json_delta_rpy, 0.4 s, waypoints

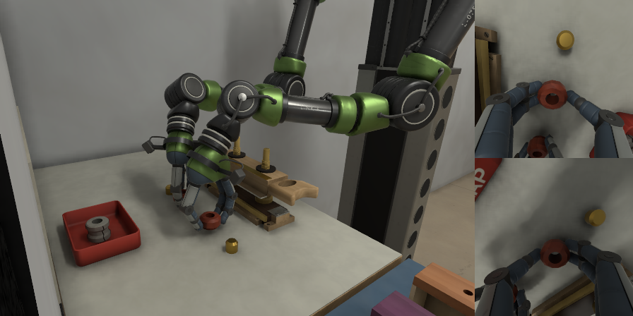R 568 -150 878, 0 0 -100, -67 -74 0, 34, tips 0 -26 145, 12 25 146, -12 26 146. L 578 -26 879, 0 0 -100, 100 7 0, 34, tips 0 26 145, 12 -26 147, -12 -26 147. Base. Camera 884 429 1203, -60 -73 -34, -78 63 2

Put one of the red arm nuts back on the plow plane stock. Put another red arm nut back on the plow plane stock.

{"right": {"position": {"x": -3.5, "y": -0.4, "z": 95.3}, "rotation": {"roll": 0.2, "pitch": -0.2, "yaw": -0.6}, "grip": 0.16, "thumb": {"thumb_x": 0.0, "thumb_y": 7.9, "thumb_z": -1.8}, "index": {"index_x": 0.0, "index_y": -7.0, "index_z": -2.0}, "middle": {"middle_x": 0.0, "middle_y": -8.0, "middle_z": -2.0}}, "left": {"position": {"x": -3.4, "y": -0.5, "z": 94.5}, "grip": 0.16, "thumb": {"thumb_x": 0.0, "thumb_y": -11.8, "thumb_z": -3.0}, "index": {"index_x": 0.0, "index_y": 9.8, "index_z": -2.2}, "middle": {"middle_x": 0.0, "middle_y": 9.3, "middle_z": -2.2}}, "base": {"forward": -0.6, "left": 0.0, "turn_left": 0.0}}
